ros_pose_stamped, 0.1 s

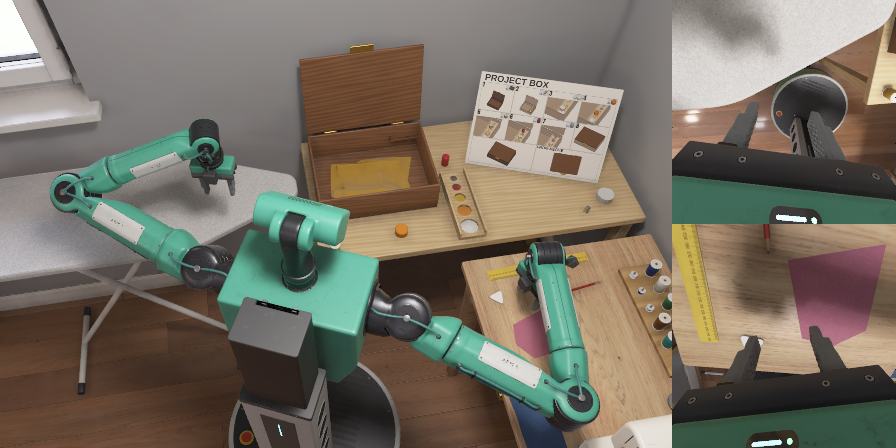R 344 -543 846, 0 0 -100, -75 -66 0, 59. L 326 328 1056, 0 0 -100, 18 -98 0, 60. Base. Camera -626 -315 2430, 55 18 -82, 28 -96 -3
right_pose: {position: {x: 0.3444, y: -0.5434, z: 0.8463}, orientation: {x: 0.911, y: -0.412, z: 0.000, w: 0.001}}
right_gripper: {position: 0.0592}
left_pose: {position: {x: 0.3264, y: 0.3281, z: 1.0557}, orientation: {x: 0.996, y: 0.088, z: 0.001, w: 0.002}}
left_gripper: {position: 0.0596}
base: {forward: 0.0000, left: 0.0000, turn_left: 0.000}

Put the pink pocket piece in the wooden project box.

right_pose: {position: {x: 0.3206, y: -0.5822, z: 0.8348}, orientation: {x: 0.915, y: -0.403, z: -0.001, w: 0.000}}
left_pose: {position: {x: 0.3267, y: 0.3282, z: 1.0552}, orientation: {x: 0.996, y: 0.088, z: 0.001, w: 0.002}}
base: {forward: -0.0001, left: 0.0002, turn_left: 0.000}
